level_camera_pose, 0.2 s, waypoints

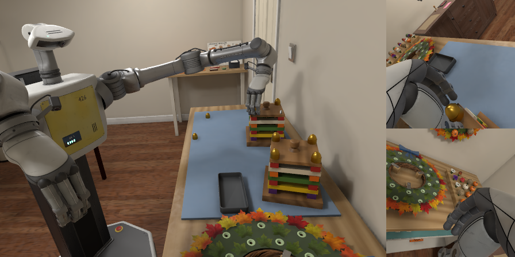R -248 298 351, 0 100 0, 79 0 -61, 30, tips 15 28 134, 25 73 135, 7 74 135, -11 74 132. L 225 386 985, 0 100 0, 50 0 87, 36, tips 14 -24 134, 25 -76 135, 6 -76 136, -12 -77 131. Base. Camera 558, -3 42 91, 100 8 0
R438574338500600500579500439030t500500500i500500500m500500500r500500500 L556597496500600500550500587036t500500500i500500500m500500500r500500500 B500500500

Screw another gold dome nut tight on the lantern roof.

L556597496500600501522499597036m500501500
